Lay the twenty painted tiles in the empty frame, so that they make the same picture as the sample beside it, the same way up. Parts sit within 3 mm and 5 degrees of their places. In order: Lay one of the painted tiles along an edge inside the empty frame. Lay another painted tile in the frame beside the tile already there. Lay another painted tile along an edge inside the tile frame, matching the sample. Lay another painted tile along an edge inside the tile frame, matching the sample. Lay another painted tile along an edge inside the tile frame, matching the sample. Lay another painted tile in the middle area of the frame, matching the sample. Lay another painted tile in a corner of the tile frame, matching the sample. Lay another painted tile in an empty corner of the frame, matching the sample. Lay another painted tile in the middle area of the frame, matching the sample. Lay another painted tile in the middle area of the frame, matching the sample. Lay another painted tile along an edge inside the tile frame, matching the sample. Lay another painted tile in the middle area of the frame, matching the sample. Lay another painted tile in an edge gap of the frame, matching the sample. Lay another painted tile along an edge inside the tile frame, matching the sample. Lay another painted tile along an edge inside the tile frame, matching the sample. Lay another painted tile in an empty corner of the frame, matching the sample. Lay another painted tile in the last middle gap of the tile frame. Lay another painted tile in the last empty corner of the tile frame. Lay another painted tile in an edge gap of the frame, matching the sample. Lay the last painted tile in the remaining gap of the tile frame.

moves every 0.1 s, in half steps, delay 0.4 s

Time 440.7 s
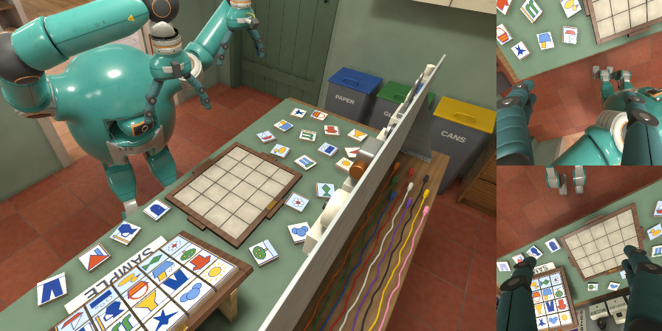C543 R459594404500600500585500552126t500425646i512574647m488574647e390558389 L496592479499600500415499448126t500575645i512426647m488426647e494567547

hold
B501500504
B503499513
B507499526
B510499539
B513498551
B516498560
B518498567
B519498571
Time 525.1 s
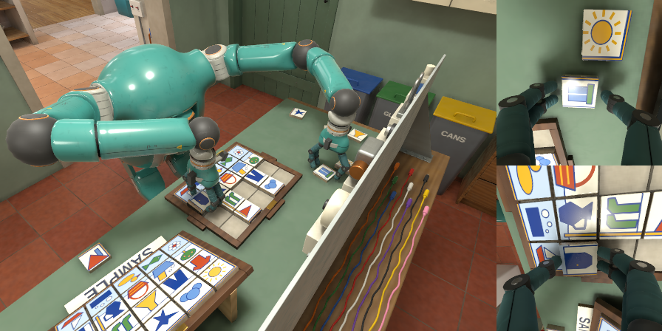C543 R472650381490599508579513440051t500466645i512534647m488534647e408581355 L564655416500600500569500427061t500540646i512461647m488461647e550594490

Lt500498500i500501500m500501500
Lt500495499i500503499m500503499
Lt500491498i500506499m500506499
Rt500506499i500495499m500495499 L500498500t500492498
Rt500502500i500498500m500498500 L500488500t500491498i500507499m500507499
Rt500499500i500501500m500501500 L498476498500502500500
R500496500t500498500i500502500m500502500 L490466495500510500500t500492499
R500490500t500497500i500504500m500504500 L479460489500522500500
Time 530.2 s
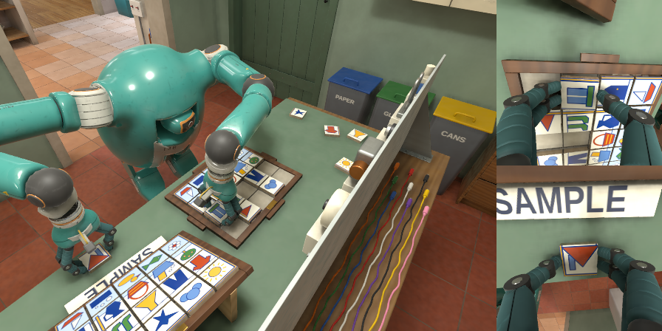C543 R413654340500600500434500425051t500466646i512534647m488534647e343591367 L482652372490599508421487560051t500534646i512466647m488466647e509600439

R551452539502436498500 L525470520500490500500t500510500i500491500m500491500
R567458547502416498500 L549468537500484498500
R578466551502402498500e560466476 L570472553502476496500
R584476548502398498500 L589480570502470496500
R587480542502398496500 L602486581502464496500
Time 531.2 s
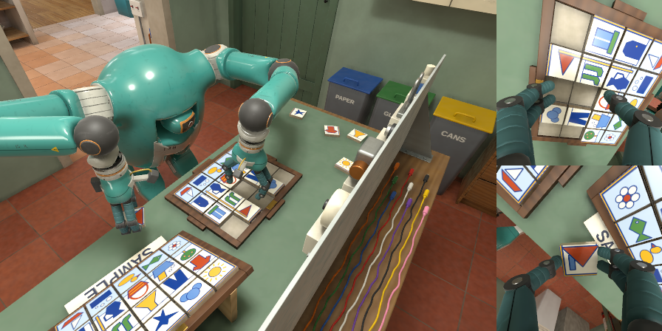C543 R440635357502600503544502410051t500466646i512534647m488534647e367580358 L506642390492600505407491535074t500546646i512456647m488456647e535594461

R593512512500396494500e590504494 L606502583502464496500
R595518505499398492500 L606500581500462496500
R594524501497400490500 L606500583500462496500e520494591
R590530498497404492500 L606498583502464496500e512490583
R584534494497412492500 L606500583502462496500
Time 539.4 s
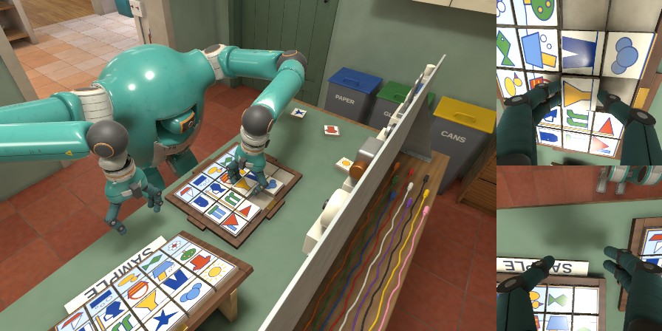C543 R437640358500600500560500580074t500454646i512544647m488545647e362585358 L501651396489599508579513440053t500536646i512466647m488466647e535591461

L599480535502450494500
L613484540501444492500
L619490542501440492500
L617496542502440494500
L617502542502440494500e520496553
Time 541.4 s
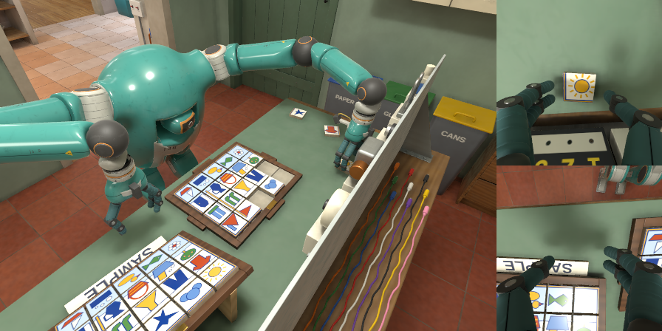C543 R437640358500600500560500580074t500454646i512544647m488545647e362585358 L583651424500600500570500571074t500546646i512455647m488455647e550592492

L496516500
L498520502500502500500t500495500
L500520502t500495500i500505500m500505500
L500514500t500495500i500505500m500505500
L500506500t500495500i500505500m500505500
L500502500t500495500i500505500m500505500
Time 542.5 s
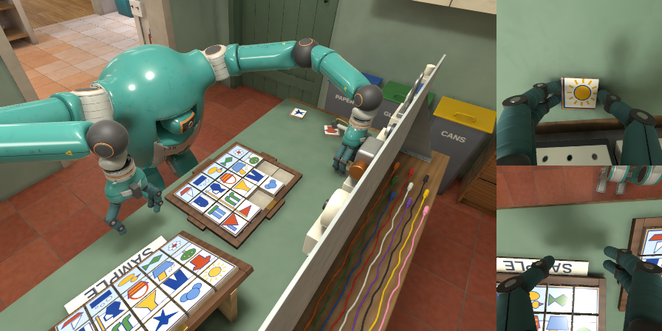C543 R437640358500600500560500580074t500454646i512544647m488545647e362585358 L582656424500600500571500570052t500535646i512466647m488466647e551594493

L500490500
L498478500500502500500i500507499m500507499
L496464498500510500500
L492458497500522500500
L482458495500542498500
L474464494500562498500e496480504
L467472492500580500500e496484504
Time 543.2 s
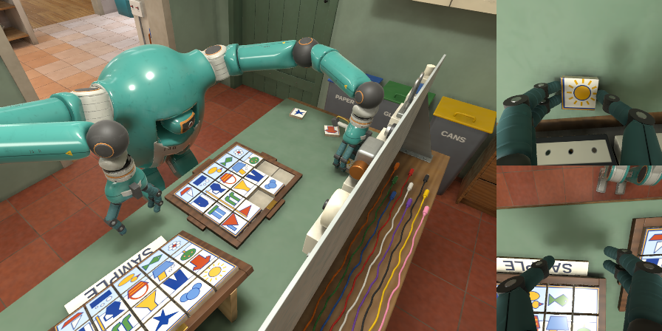C543 R437640358500600500560500580074t500454646i512544647m488545647e362585358 L582651424500600500573500568051t500534645i512466647m488466647e551592493

L463480489500592500500e496488504
L461488489500598498500
L461490489500598498500
L459498491500598500500
L461500491500598500500
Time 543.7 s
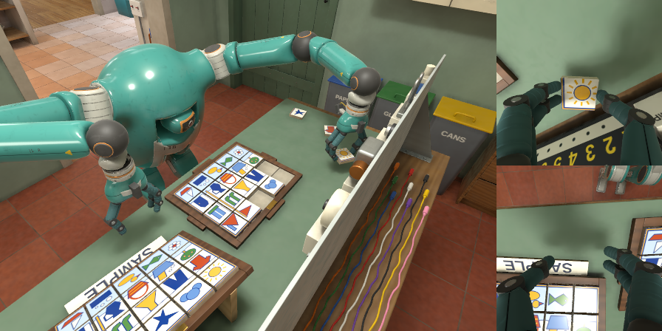C543 R437640358500600500560500580074t500454646i512544647m488545647e362584358 L574643422501600500599500512051t500534645i512466647m488466647e550588494

L461500489500598498500
L461500489500600498500
L461500489502598498500e498498496
L461500489502598498500e497498492
L459500489500598498500e500502494
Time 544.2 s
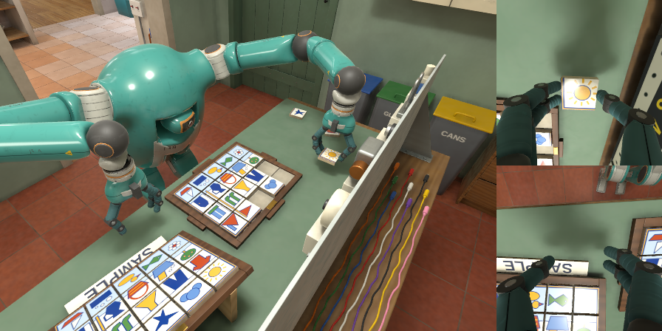C543 R437640358500600500560500580074t500454646i512544647m488545647e362584358 L564641419501600499569498428051t500534645i512466647m488466647e550588494

L461500489500598498500e499502492
L461500489502598498500e497500492
L461500489502600498500
L461498491502598498500
L461500491502598498500
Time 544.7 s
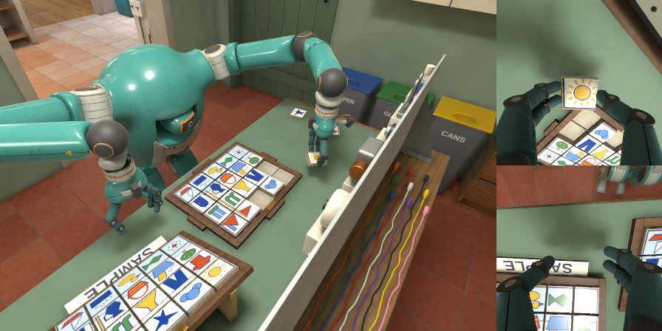C543 R437640358500600500560500580074t500454646i512544647m488545647e362584358 L553641416502600498483498401051t500534645i512466647m488466647e550588493

L461502489502598498500
L461506489504598496500
L461510489504598496500e495500484
L461514489502598498500
L463514491502592498500
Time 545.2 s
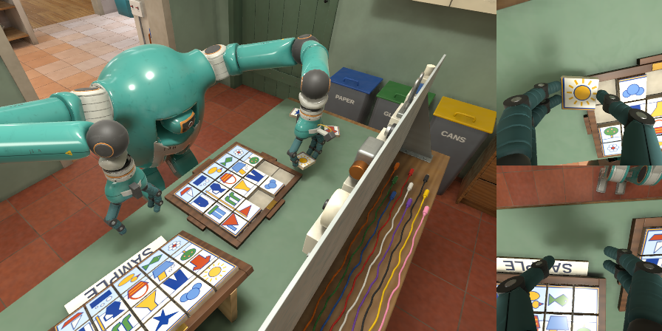C543 R437640358500600500560500580074t500454646i512544647m488545647e362585358 L543642414503600498415501447051t500534645i512466647m488466647e549590490

L467518492502584498500
L474520494502566498500
L481520493502546498500
L490514497502526498500
L496508498500512500500
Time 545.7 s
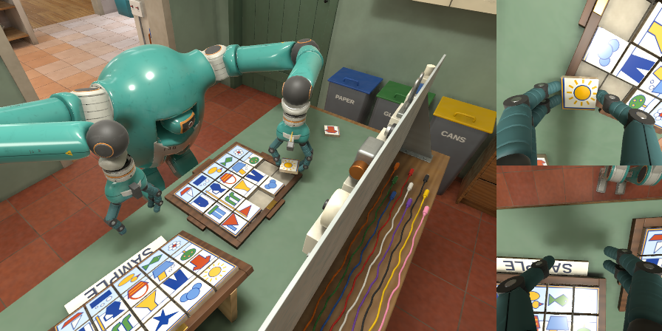C543 R437640358500600500560500580074t500454646i512544647m488545647e362585358 L532646411504600497409505540051t500534645i512466647m488466647e548592485

hold
L500500500500500500500
hold
hold
hold
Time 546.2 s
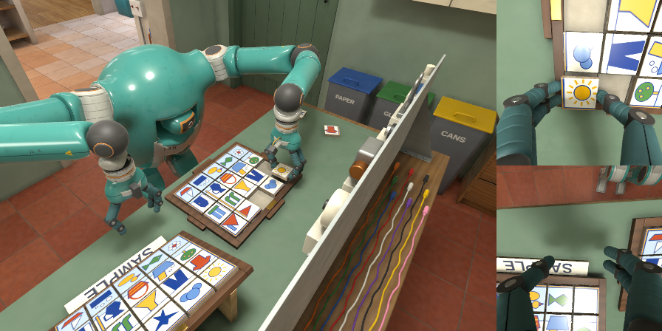C543 R437640358500600500560500580074t500454646i512544647m488545647e362585358 L529649410504600497421505561051t500534645i512466647m488466647e548594484

L498502502
L498506502
L498514500
L500518500500502500500
L500514500
L500506500500500500500
L500502500
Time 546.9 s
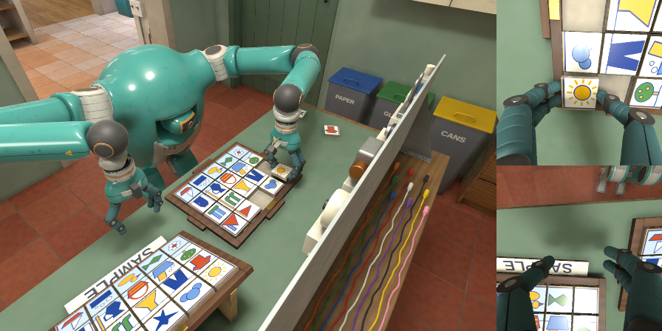C543 R437640358500600500560500580074t500454646i512544647m488545647e362585358 L529650410504600497421505561051t500534645i512466647m488466647e549595484

hold
hold
hold
Lt500496499i500504499m500503499
L500496500t500501500i500501500m500501500
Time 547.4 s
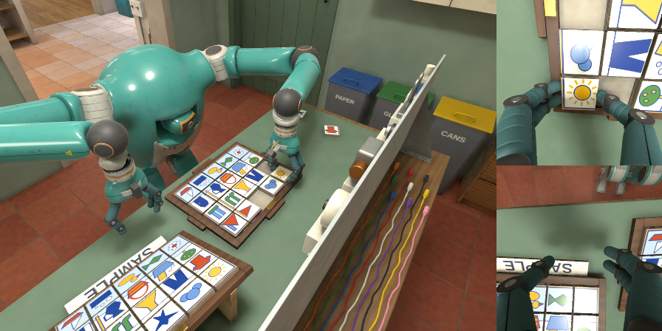C543 R437640358500600500560500580074t500454646i512544647m488545647e362585358 L529652410504600497421505561051t500534645i512466647m488466647e549596484

L500490500t500501500i500498500m500498500
L500484502t500502500i500497500m500497500
L507476510500498500500t500503500i500495500m500496500
L517470521500494500500t500508500i500492500m500492500
L533470540500490502500t500510500i500492500m500491500
L548472559500486502500i500494500e515484565
L563478576502482502500t500504500e514482579
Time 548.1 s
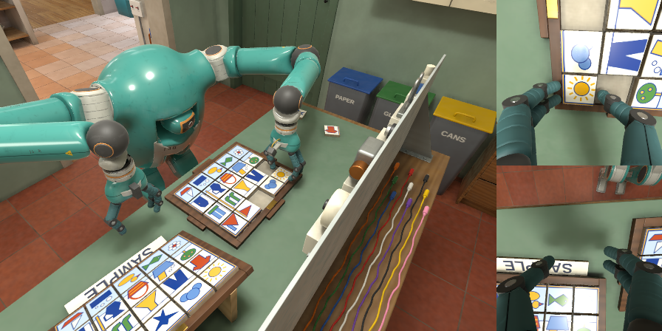C543 R437640358500600500560500580074t500454646i512544647m488545647e362585358 L529650410504600497421505561055t500536646i512464647m488464647e549595484

L572486587502478502500
L576492591500478502500
L576494589500478502500
L576502589502478502500
L576506589502478502500
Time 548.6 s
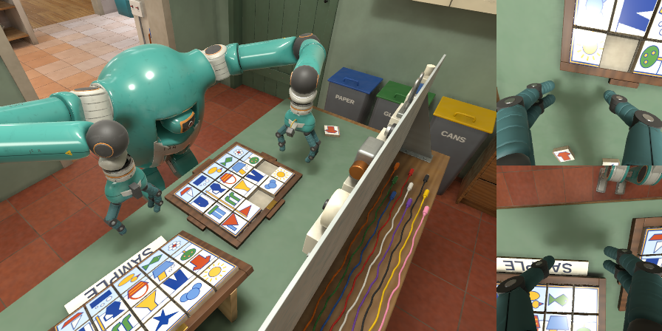C543 R437640358500600500560500580074t500454646i512544647m488545647e362585358 L543642428503600498413504548074t500546646i512456647m488455647e552591503

L576512591502476502500
L576516589502476502500e485498571
L572520583502480502500e484496559
L563522576500482502500
L550526559500484500500
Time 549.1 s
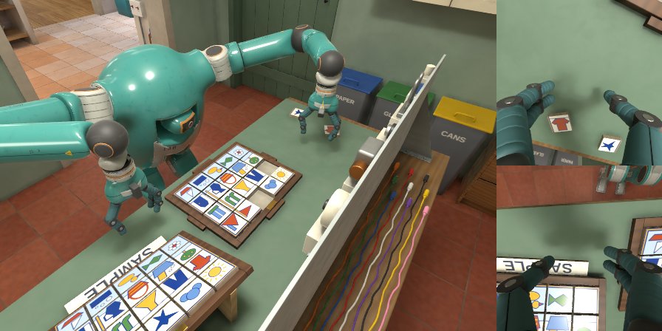C543 R437640358500600500560500580074t500454646i512544647m488545647e362585358 L563643450501600499405502531074t500546646i512456647m488455647e552592523

L535524542502490500500
L520516523502494500500
L509510509
hold
hold
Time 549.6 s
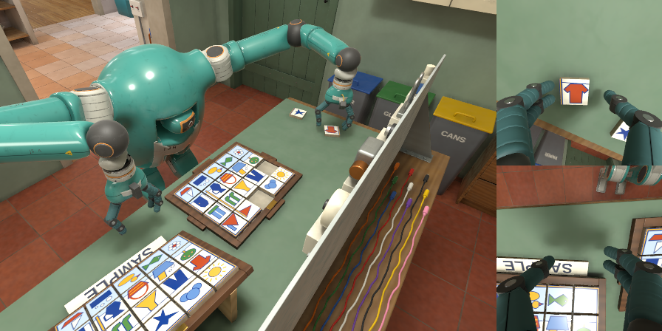C543 R437640358500600500560500580074t500454646i512544647m488545647e362585358 L579649470500600499401500514074t500546646i512456647m488455647e548592538

L500500500
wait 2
L500508496500502500500t500495500i500505500m500505500
L500518494
L500522496500502500500t500495500i500505500m500505500
L500518498t500495500i500505500m500505500
L500512500t500495500i500505500m500505500
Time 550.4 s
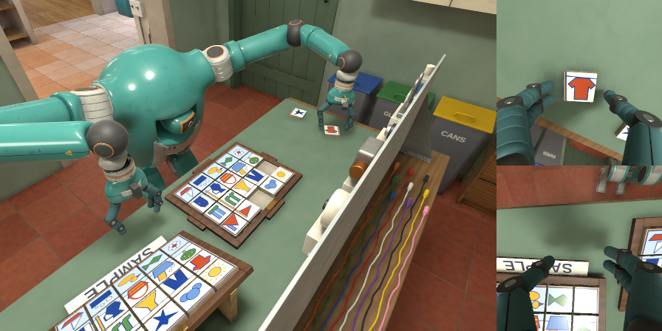C543 R437640358500600500560500580074t500454646i512544647m488545647e362585358 L581651472500600500401500512074t500546646i512456647m488455647e548593540

L500508500t500495500i500505500m500505500
Lt500495500i500505500m500505500
Lt500495500i500505500m500505500
Lt500495500i500505500m500505500
Lt500499500i500501500m500501500
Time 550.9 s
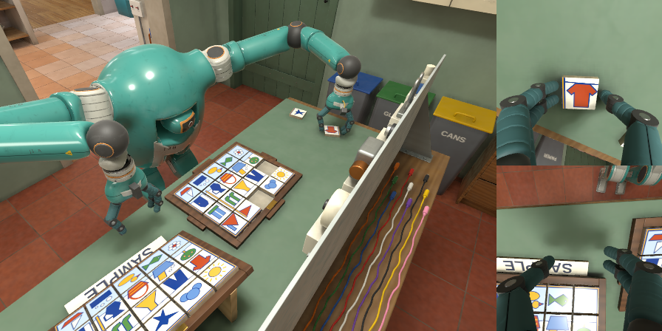C543 R437640358500600500560500580074t500454646i512544647m488545647e362585358 L581655471500600500401500513058t500538646i512463647m488463647e548594539

Lt500495499i500503499m500503499
L500498500t500492498i500506499m500505499
L500490500t500491498m500506499
L498478500i500507499m500507499
L489466493500496500500
L479458483500490500500
L460458467498480502500
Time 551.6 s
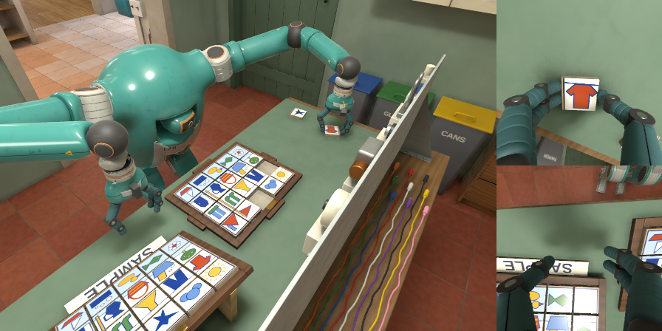C543 R437640358500600500560500580074t500454646i512544647m488545647e362585358 L581655471500600500401500513051t500534645i512466647m488466647e548594539

L441464452498472502500
L425472437498464502500
L413480428498458502500e511490453
L409488424498456504500e510488447
L409494424498456504500e510490441
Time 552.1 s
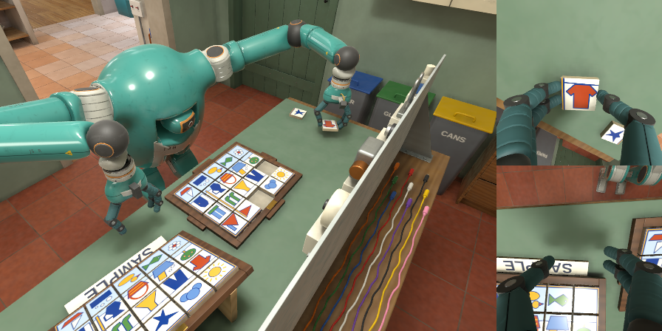C543 R437640358500600500560500580074t500454646i512544647m488545647e362585358 L573645464499600499400499499051t500534645i512466647m488466647e549592536

L409500426498456504500
L409506426498456504500
L409508424498456504500
L411512424498456504500
L415516428496458504500e494496418
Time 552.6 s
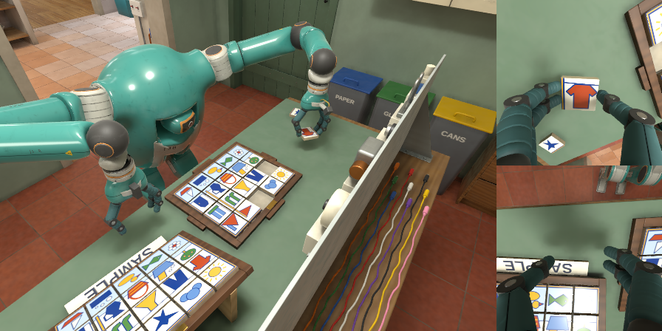C543 R437640358500600500560500580074t500454646i512544647m488545647e362585358 L548642444498600497408497460051t500534645i512466647m488466647e552590521

L423520437498462504500e491494428
L441520452498470504500
L457518465498478504500
L477512480498488502500
L491508491500494500500
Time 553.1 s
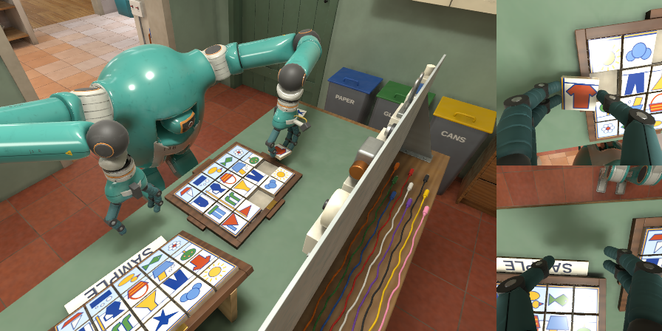C543 R437640358500600500560500580074t500454646i512544647m488545647e362585358 L526645426496600494428493431051t500534645i512466647m488466647e552590503

L498502498500498500500
hold
hold
hold
hold
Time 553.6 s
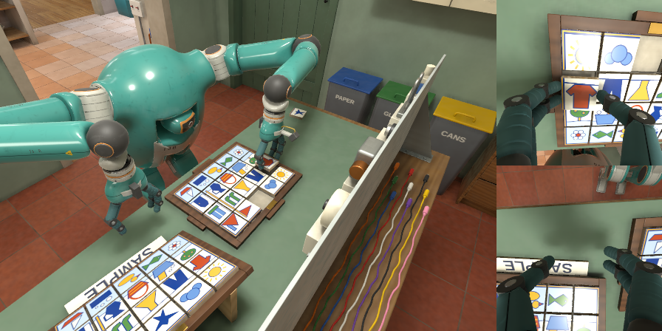C543 R437640358500600500560500580074t500454646i512544647m488545647e362585358 L518649419495600494439492421051t500534645i512466647m488466647e550590493

L502504498
L504508496
L504510498
L502510500
L500508500
L498506500
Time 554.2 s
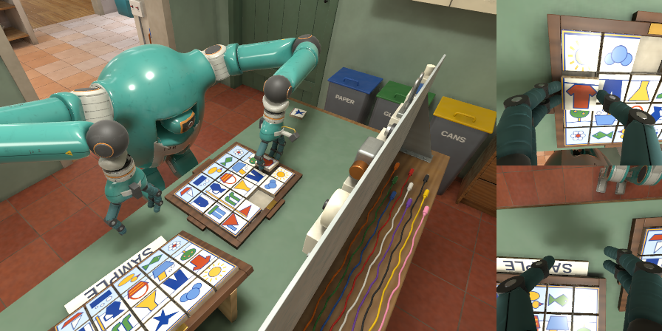C543 R437640358500600500560500580074t500454646i512544647m488545647e362585358 L518649419495600493439492421051t500534645i512466647m488466647e550591492

hold
hold
hold
Lt500496499i500504499m500503499
L500498500t500501500i500501500m500501500
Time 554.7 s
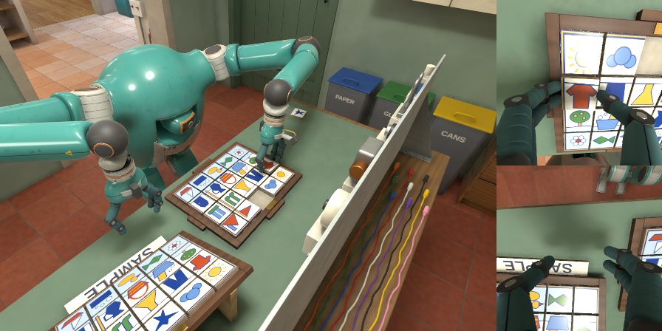C543 R437640358500600500560500580074t500454646i512544647m488545647e362585358 L518651419495600493439492421051t500534645i512466647m488466647e550592492

L500492500t500501500i500498500m500498500
L502484502t500502500i500497500m500497500
L505476512500492500500t500503500i500495500m500496500
L512472527502482502500t500508500i500492500m500492500
L522472555502468502500t500509500i500491500m500491500
L531476578504454502500
L541482599506442502500e503484606
L546486615506432502500e494484623
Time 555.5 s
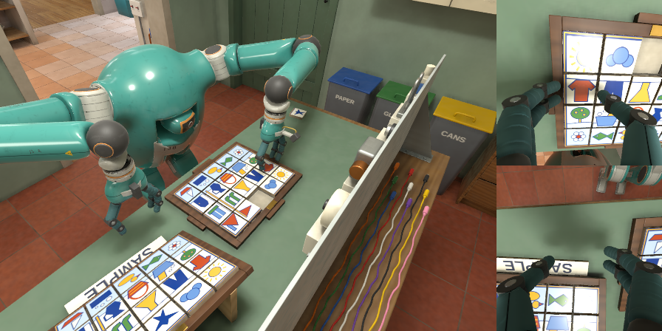C543 R437640358500600500560500580074t500454646i512544647m488545647e362585358 L519647421495600493442492419058t500538645i512463647m488463647e551590496

L548492621506426502500e485492631
L548496621506426502500e475500628
L550502621506428502500e465506625
L550506621506428502500
L548512621506428500500
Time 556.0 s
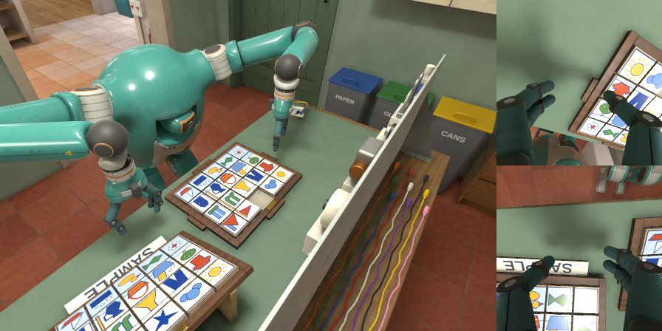C543 R437640358500600500560500580074t500454646i512544647m488545647e362585358 L529642446497600495491494401073t500546645i512455647m488455647e550586526

L548516619506428500500
L546520611504432500500
L541524599504438498500
L531526578504452498500e451508551
L524524554502466500500e468508532
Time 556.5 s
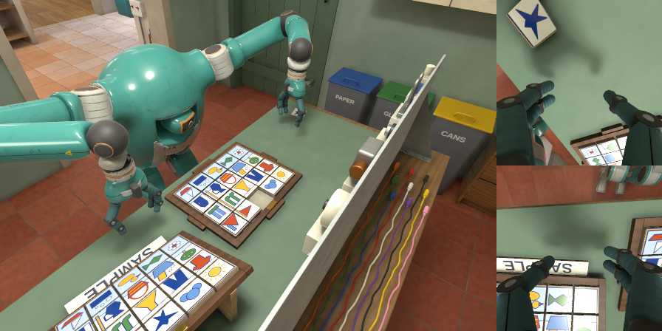C543 R437640358500600500560500580074t500454646i512544647m488545647e362585358 L543644479498600498557499418074t500546645i512455647m488455647e536588558

L514516531502482500500
L507508514502492498500
L502504504
hold
hold
